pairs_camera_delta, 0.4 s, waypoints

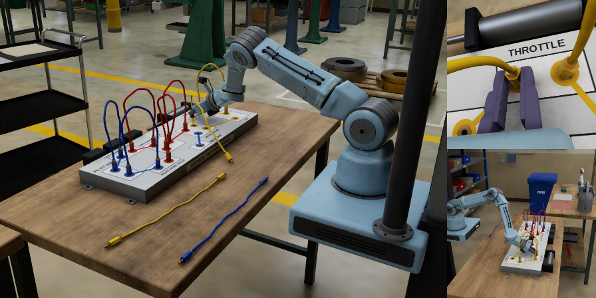R -109 -144 1797, -74 30 60, 50 -36 79, 14. Base. Camera 685, 1 -91 -42

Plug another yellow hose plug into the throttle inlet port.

position x=+1 y=-3 z=-3 rotation rx=-0.1 ry=-0.1 rz=+0.0 grip=-14 | base forward=+0 left=+0 turn_left=+0.0
